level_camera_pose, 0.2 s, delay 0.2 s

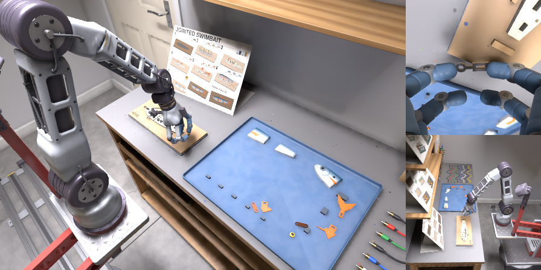R -139 734 707, 22 97 -7, 27 1 96, 31, tips 18 -25 130, 18 22 131, -18 16 129, -18 -16 129. Base. Camera 806, -7 72 69, 100 9 0
R465683427522597493527501596031t500500500i500500500m500500500r500500500 B500500500

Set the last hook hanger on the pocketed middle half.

R448684448518597486563500578016t500503499i500495498
